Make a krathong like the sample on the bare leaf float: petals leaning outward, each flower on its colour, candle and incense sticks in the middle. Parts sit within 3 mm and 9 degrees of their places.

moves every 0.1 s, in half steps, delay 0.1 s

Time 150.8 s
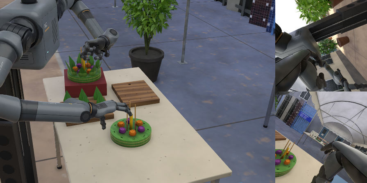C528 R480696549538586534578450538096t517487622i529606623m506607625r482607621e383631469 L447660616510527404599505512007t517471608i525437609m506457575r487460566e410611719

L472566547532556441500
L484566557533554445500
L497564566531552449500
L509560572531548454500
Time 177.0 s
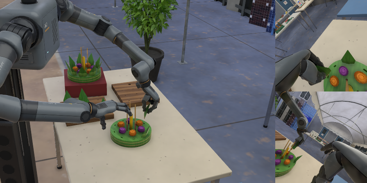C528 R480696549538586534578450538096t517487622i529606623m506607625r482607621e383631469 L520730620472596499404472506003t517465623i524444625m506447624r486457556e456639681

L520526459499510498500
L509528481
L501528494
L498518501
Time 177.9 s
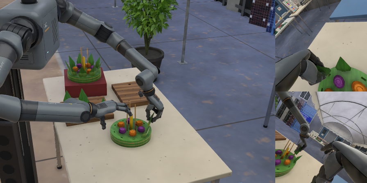C528 R480696549538586534578450538096t517487622i529606623m506607625r482607621e383631468 L523737614472596500404472510003t517465623i524444625m506447624r486457556e458643673

L498510501497496500500
L498510501t502481494i499512495
L500510500500498500500
L500512500
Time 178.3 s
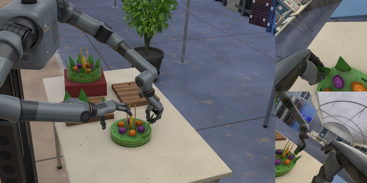C528 R480695549538586534578450538096t517487622i529606623m506607625r482607621e383631468 L523739614472596498404473509003t517465623i524445625m506447624r486457556e457644673

L500512500
L500510500
L500510500
L500510500
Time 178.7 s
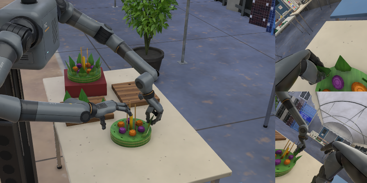C528 R480695549538586534578450538096t517487622i529606623m506607625r482607621e383631468 L523741614472596498404473508003t517465624i524445625m506447624r486457556e457645671

L500512500
L500512500
L500510500
L500510500
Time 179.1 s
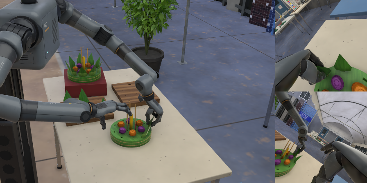C528 R480696549538586534578450538096t517487622i529606623m506607625r482607621e383631469 L523744614472596498404472508003t517465624i524445625m506447624r486457556e457646670

L500508500
L500504500
hold
hold
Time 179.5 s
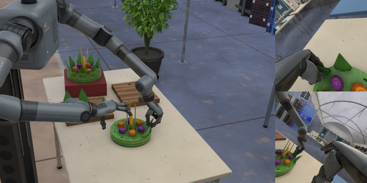C528 R480695549538586534578450538096t517487622i529606623m506607625r482607621e383631468 L523745614472596498404473508005t517467624i524444625m506446625r486457556e457646669

Lt501490497i500506498m500504498
Lt501500500i500501500m500501500
Lt500501500i500499500m500499500
Lt500501500i500498500m500498500
L500502500t500501500i500498500m500497500
Lt500502500i500497500m500497500
Lt500508500i501491500m500490500r500501504
Lt500507500r500501505
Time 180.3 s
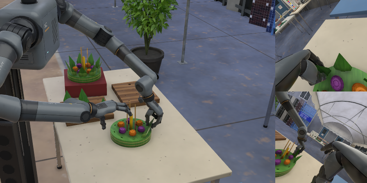C528 R480696549538586534578450538096t517487622i529606623m506607625r482607621e383631468 L523745614472596498404473508011t517469624i525441625m506443625r486458556e457646669

Lt500503500r500501505
Li500498500r500501506
Lr500501505
Lr500501504
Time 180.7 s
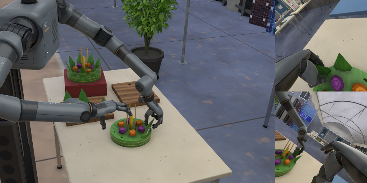C528 R480695549538586534578450538096t517487622i529606623m506607625r482607621e383631468 L523745614472596498404473508023t517473624i525434625m506434625r487459563e457646669

L503492500
L506478501r500500501
L513456501
L521434502e506476523
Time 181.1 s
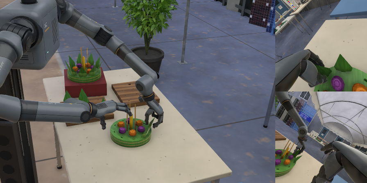C528 R480696549538586534578450538096t517487622i529606623m506607625r482607621e383631468 L524742614472596498404473508023t517473624i525434625m506434625r487460566e458644671

L518428505t500501500i500498500m500498500e504474527
L506440508
L485450520498490501500m500498500
L459456536500478503500
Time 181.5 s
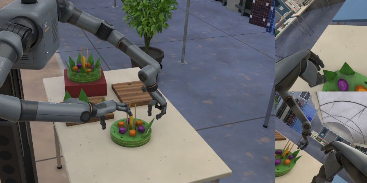C528 R480696549538586534578450538096t517487622i529606623m506607625r482607621e383631468 L526728616473596498404473508025t517474624i525432625m506433625r487460566e458639678

L436462552501462502500
L423468561502442503500
L417476566501428504500
L415482564501422504500
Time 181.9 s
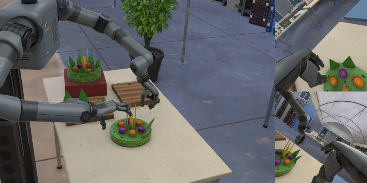C528 R480695549538586534578450538096t517487622i529606623m506607625r482607621e384631468 L513720627474596489407472475026t517474624i525432625m506432625r487460566e449633694

L415488564501422504500
L414494565500422507500e448496544
L412500566499422506500
L411506565499422506500
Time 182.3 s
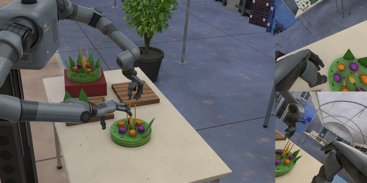C528 R480696549538586534578450538096t517487622i529606623m506607625r482607621e384631468 L495718640482595475437470428026t517474624i525432625m506432625r487460566e438631704

L411512565499422506500
L411516565499422506500
L411522562498422504500
L413526561500422503500
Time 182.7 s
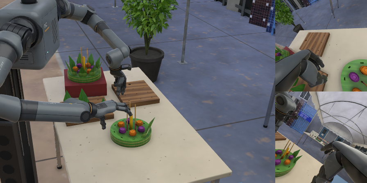C528 R480695549538586534578450538096t517487622i529606623m506607625r482607621e384631468 L476720654497595468487467406026t517474624i525432625m506432625r487460566e426628711

L416530558500432503500
L425532553500450503500
L438530544498468501500
L459522531498484501500
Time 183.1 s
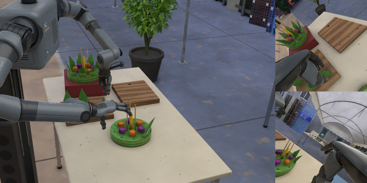C528 R480695549538586534578450538096t517487622i529606623m506607625r482607621e384631468 L460726666511594469530467410026t517474624i525432625m506432625r487460566e416625716

L478514518
L492506506
hold
hold
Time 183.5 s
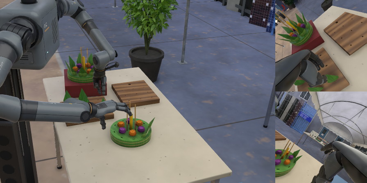C528 R480695549538586534578450538096t517487622i529606623m506607625r482607621e383631468 L455729670512594468534466412026t517474624i525432625m506432625r487460566e414624716

L500500500
L499506498
L501514494
L504530488
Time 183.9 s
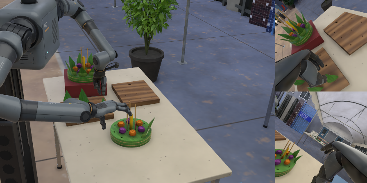C528 R480695549539586534578450538096t517487622i529606623m506607625r482607621e383631468 L455730669512594468533466412026t517474624i525432625m506432625r487460566e415625716

L506548484
L507558478
L508560477
L506552481502500499500
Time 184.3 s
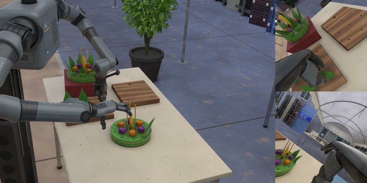C528 R480695549538586534578450538096t517487622i529606623m506607625r482607621e383631468 L457742665511594468533466412026t517474624i525432625m506432625r487460566e417636711

L504536488
L501520494
L500508497
hold
